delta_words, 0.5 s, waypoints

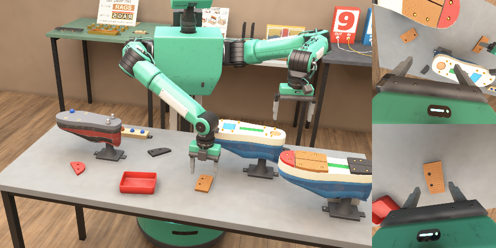R 83 848 1269, -1 100 -1, 96 1 -28, 75. L 393 618 1289, 0 100 0, -100 0 8, 110. Base. Camera 907, 1 45 89, 100 -2 0

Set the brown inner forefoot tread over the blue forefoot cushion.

R right 5 down 39 away 6 tipaway 0 L right 1 B500500500
